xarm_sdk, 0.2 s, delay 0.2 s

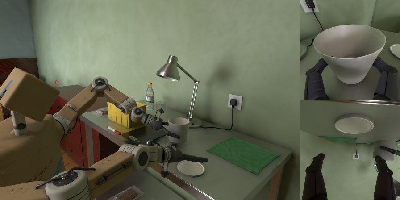R 653 118 97, 66 68 -32, -72 69 0, 126, tips 0 -74 146, 0 74 147. L 626 389 62, 93 -9 -35, -9 -100 0, 93, tips 0 57 146, 0 -53 147. Camera 544 -652 535, -6 96 -28, 100 7 1
right.set_servo_cartesian([652.6, 118.3, 97.3, -179.7, 71.3, -133.4])
right.set_gripper_position(850)
right.move_thumb(0.0, -74.3, 146.0)
right.move_index(0.0, 73.9, 146.8)
left.set_servo_cartesian([625.9, 389.3, 61.9, 179.6, -69.4, -5.0])
left.set_gripper_position(628)
left.move_thumb(0.0, 56.8, 146.1)
left.move_index(0.0, -53.1, 146.8)

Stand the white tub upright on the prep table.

right.set_servo_cartesian([652.4, 118.2, 97.6, -179.6, 71.3, -133.4])
right.move_index(0.0, 74.5, 146.8)
left.set_servo_cartesian([626.2, 390.3, 45.2, 179.6, -69.5, -5.1])
left.set_gripper_position(527)
left.move_thumb(0.0, 41.8, 147.1)
left.move_index(0.0, -32.1, 145.8)
